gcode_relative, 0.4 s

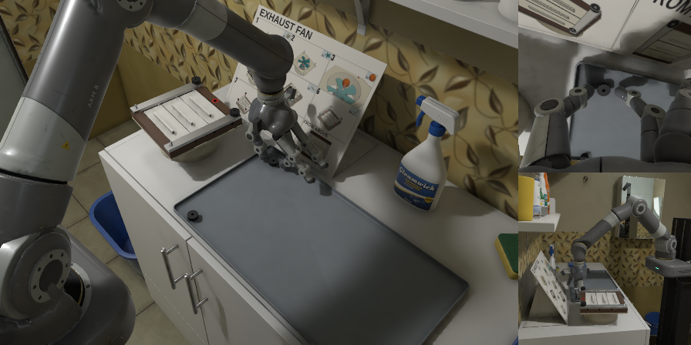R 670 54 32, 0 -6 -100, 8 -100 6, 36, tips 0 -31 176, 30 125 157, 0 28 178, -30 124 157. Camera 26 -464 809, 53 47 -71, 65 -76 -2

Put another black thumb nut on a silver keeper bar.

G91 G1 X-0.1 Y-0.6 Z-5.3 A-0.2 B0.1 C-0.1 S35.9
